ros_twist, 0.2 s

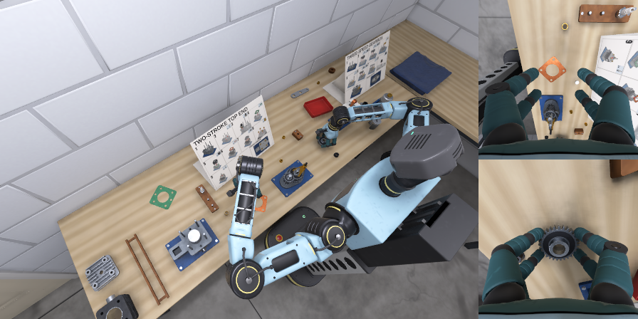R 372 -273 38, 0 0 -100, 94 -35 0, 41, tips 19 -27 130, 19 30 131, -19 32 131, -19 -30 131. L 359 302 220, 0 0 -100, 100 -1 0, 53, tips 19 35 131, 19 -35 131, -19 -35 131, -19 35 131. Base. Camera 159 538 1068, 34 -31 -88, -61 -79 4

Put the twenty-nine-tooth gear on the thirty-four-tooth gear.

right_twist: {linear: {x: -0.011, y: 0.057, z: 0.122}, angular: {x: -0.01, y: 0.00, z: 0.15}}
right_gripper: {position: 0.026}
right_thumb: {thumb_x: 0.000, thumb_y: 0.000, thumb_z: 0.000}
right_index: {index_x: 0.000, index_y: 0.000, index_z: 0.000}
right_middle: {middle_x: 0.000, middle_y: 0.000, middle_z: 0.000}
right_ring: {ring_x: 0.000, ring_y: 0.000, ring_z: 0.000}
left_twist: {linear: {x: 0.000, y: 0.000, z: 0.000}, angular: {x: 0.00, y: 0.00, z: 0.00}}
left_gripper: {position: 0.053}
left_thumb: {thumb_x: 0.000, thumb_y: 0.000, thumb_z: 0.000}
left_index: {index_x: 0.000, index_y: 0.000, index_z: 0.000}
left_middle: {middle_x: 0.000, middle_y: 0.000, middle_z: 0.000}
left_ring: {ring_x: 0.000, ring_y: 0.000, ring_z: 0.000}
cmd_vel: {linear: {x: 0.000, y: 0.000}, angular: {z: 0.00}}
